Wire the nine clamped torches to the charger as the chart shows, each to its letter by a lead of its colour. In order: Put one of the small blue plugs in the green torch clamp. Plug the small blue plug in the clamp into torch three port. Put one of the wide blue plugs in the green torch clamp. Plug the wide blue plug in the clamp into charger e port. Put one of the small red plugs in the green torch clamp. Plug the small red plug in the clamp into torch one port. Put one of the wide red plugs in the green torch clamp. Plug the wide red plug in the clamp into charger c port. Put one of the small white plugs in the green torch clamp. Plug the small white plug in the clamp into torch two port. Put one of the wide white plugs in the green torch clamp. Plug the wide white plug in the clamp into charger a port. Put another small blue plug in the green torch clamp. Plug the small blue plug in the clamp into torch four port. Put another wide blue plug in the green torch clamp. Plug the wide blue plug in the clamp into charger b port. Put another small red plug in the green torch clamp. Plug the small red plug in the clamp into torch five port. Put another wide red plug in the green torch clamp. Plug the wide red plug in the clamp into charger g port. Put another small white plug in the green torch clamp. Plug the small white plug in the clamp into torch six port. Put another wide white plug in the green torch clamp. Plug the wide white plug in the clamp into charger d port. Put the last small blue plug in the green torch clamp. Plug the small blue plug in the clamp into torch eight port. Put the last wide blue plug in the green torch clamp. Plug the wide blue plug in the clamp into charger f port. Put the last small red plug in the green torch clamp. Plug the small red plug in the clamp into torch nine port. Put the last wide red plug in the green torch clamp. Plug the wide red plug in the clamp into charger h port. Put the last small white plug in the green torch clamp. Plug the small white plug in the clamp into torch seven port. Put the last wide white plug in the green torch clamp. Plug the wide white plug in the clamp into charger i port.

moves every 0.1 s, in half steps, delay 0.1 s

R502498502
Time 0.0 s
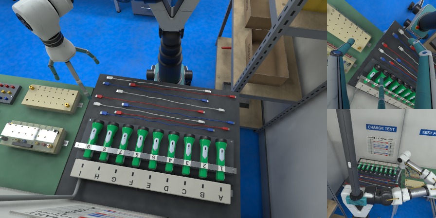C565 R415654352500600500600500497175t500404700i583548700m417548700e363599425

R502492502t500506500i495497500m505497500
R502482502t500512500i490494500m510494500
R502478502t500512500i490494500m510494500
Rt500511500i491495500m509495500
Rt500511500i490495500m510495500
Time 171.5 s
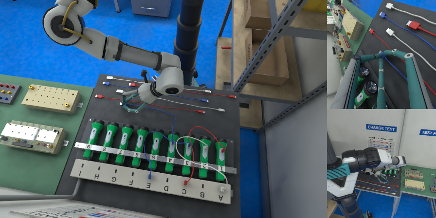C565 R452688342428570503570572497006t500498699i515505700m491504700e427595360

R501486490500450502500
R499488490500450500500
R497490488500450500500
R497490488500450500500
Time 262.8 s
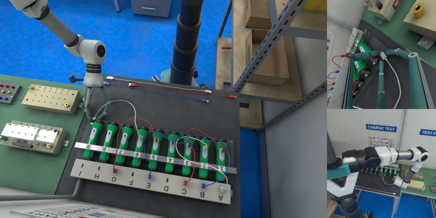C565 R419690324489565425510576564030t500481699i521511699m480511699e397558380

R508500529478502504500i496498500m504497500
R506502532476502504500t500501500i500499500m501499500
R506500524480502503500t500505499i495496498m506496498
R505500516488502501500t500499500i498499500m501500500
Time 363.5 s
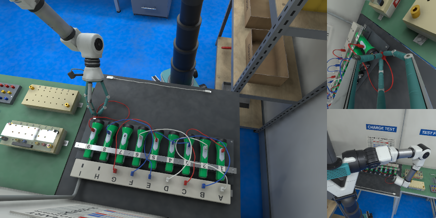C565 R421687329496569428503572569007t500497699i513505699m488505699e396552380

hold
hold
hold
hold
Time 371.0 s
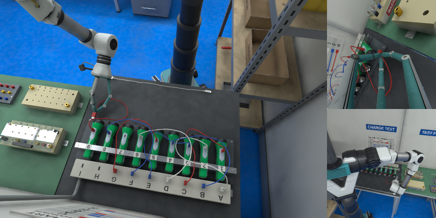C565 R421687334479553418513585552000t500494699i506503700m494503700e402568375

hold
R508468527504508494500
R516438551509516485500
R522408558516526477500
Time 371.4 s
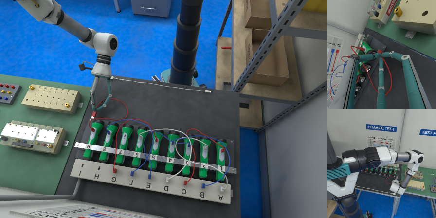C565 R421685336479554419515584552000t500494699i506503700m494503700e400565377

R525394542518530473500
R527394512520534470500t500506498i490494495m510495495
R527398484520534468500
R529412456522536466500
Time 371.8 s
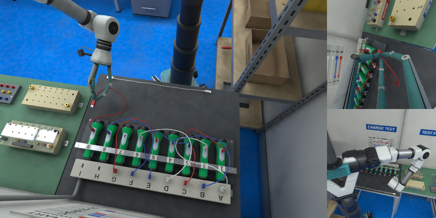C565 R424673343475564427533576556001t500494699i506503700m494503700e396551381

R527424434522536466500
R528438416521536464500
R525446404521536464500i489494496m511494496
R524452396521536464500t500507498i488493495m512494495
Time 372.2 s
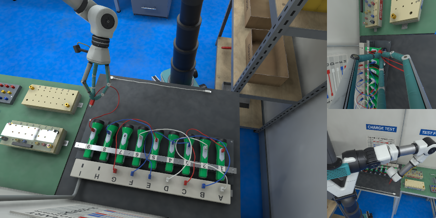C565 R427662335474576441556562555001t500494699i507504700m494503699e393534389

R524456394522536466500
R522462390522536466500
R520468386522536466500
R517478382521536464500
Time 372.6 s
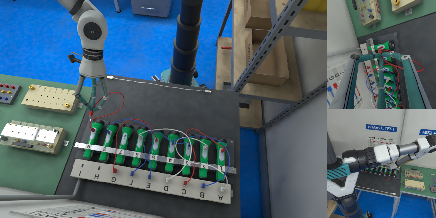C565 R431656319479587455576544548001t500494699i507504700m494503700e393530391

R517486378523536464500
R515494377523536464500
R513498377524536466500
R511502379524538466500
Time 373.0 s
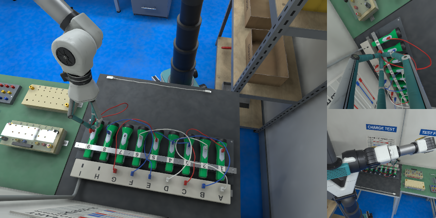C565 R433654301488594469590523536001t500494699i507504700m494503700e395535385

R511508385524538466500
R510518397524538466500
R507530409522536466500
R503544428522536466500
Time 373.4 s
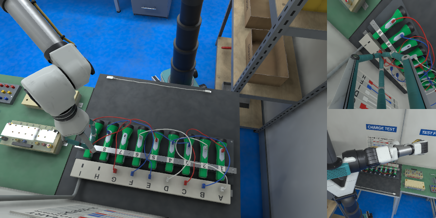C565 R435656283501598482598502518001t500494699i507504700m494503700e399547373

R499554440520536468500
R497562454520534468500
R495562466518532471500e554558442
R497546480512522479500
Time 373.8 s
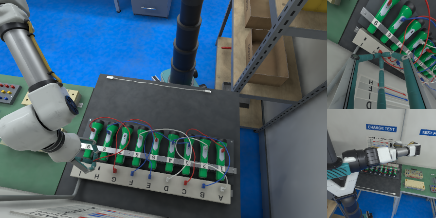C565 R436665272519598494598481496001t500494699i507504700m494503700e409561361

hold
hold
R502498504500502500500
hold
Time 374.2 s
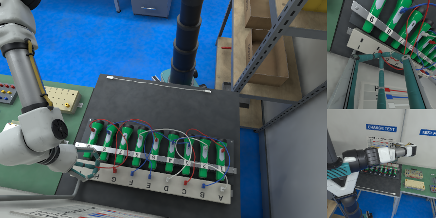C565 R436670270525597496596474488001t500494699i507504700m494503700e411563359

R502498504
hold
hold
R494504506502502496500
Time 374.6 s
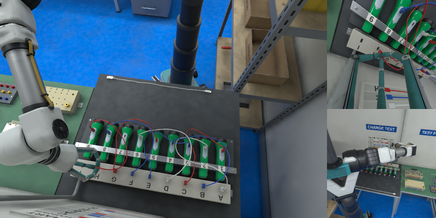C565 R436670270525597496596475487001t500494699i507504700m494503700e411563358

R490510507504504494500
R490512507
R494506504502502496500
hold
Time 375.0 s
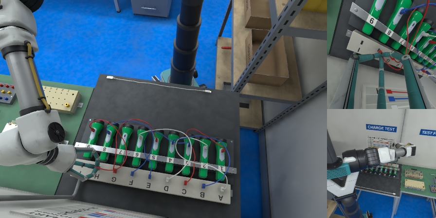C565 R435672270528596497595472485001t500494699i507504700m494503700e412564358

hold
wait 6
R502496504
R502498504
R502502504
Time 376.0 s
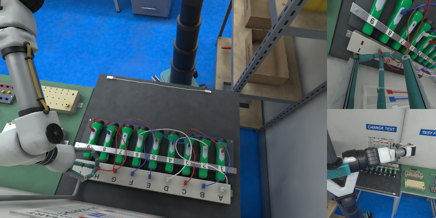C565 R435672270528596497595472485001t500494699i507504700m494503700e412564358

R502506504
R504508504501500508500
R506508506501500516500
R508510505502500524500
